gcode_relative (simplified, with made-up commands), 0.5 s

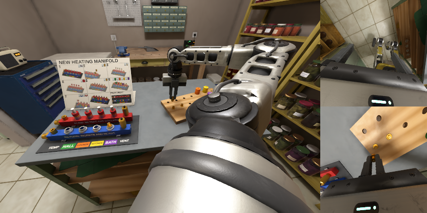R 248 -535 114, 0 -1 -100, -88 -47 0, 12. L 305 264 318, 0 0 -100, 0 -100 0, 110. Base. Head -62 38. Camera 80 -76 428, 37 -69 -62, -88 -47 0

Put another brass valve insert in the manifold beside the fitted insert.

T1 G91 G1 X70.3 Y95.1 Z1.3 A0.0 B0.0 C0.0 S7.7
